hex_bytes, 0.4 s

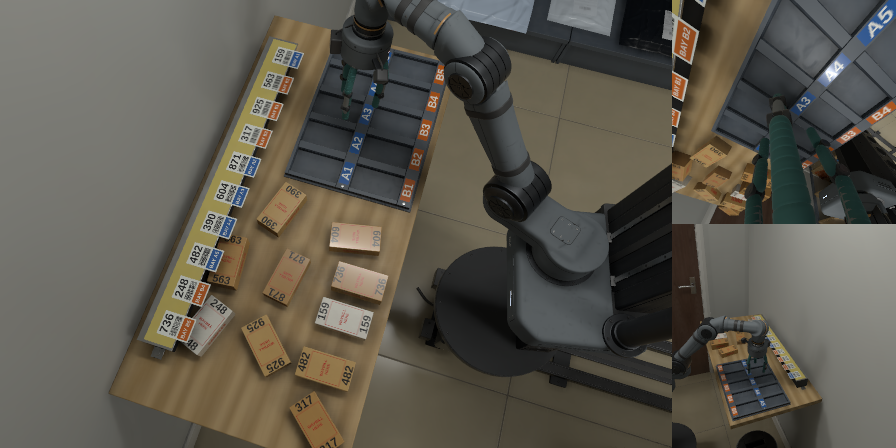R 45 996 658, -9 98 -17, 49 19 85, 77. Camera 1028, 0 94 34, 100 0 0

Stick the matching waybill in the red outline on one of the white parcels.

9418787EF9888DCB13CC0
